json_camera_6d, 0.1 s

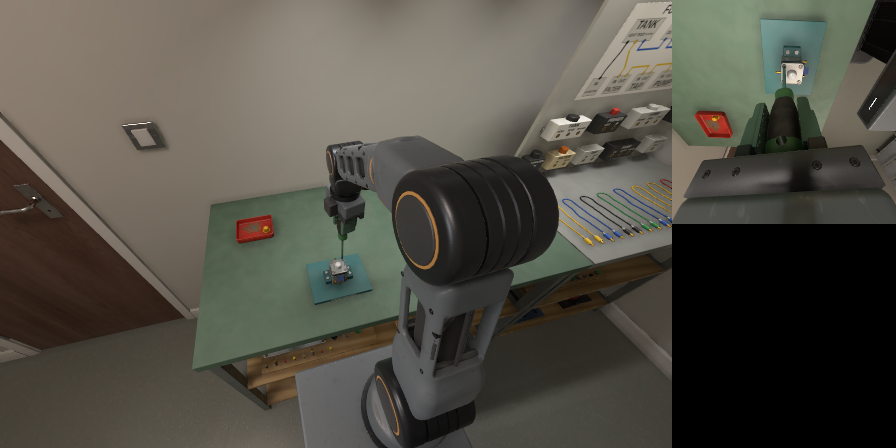R 21 -2 659, 0 68 73, 47 65 -60, 31. Base. Head -15 47. Camera 715, 0 -68 -73
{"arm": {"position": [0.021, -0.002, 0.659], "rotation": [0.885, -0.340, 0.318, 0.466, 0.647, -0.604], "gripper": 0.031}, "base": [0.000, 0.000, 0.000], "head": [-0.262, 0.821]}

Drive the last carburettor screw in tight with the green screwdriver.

{"arm": {"position": [0.021, 0.001, 0.661], "rotation": [1.000, 0.016, -0.019, -0.025, 0.730, -0.683], "gripper": 0.024}, "base": [0.000, 0.000, 0.000], "head": [-0.262, 0.821]}
